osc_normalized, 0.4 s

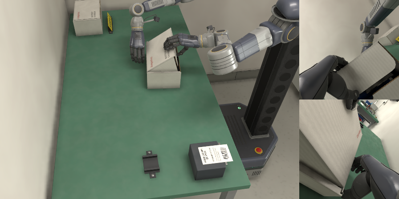R 618 -105 53, 0 0 -100, 8 100 0, 60, tips 15 9 124, 21 84 126, 4 85 125, -12 85 122, -27 87 109. L 474 -3 157, 62 -14 -77, -75 17 -64, 65, tips 15 -7 125, 21 -88 126, 4 -87 126, -12 -86 121, -27 -87 110. Base. Camera 719 1130 1019, -8 -69 -72, -99 13 -1

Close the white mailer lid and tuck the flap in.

[0.000, 0.000, 0.000, 0.000, 0.000, 0.000, -0.25, 0.000, 0.000, 0.000, 0.000, 0.000, 0.000, 0.000, 0.000, 0.000, 0.000, 0.000, 0.000, 0.000, 0.000, 0.000, 0.030, 0.002, -0.009, 0.018, 0.086, 0.001, -0.26, 0.000, 0.020, 0.000, 0.000, -0.011, -0.001, 0.000, -0.010, 0.001, -0.003, 0.007, 0.000, 0.005, 0.016, 0.008, 0.000, 0.000, 0.000]
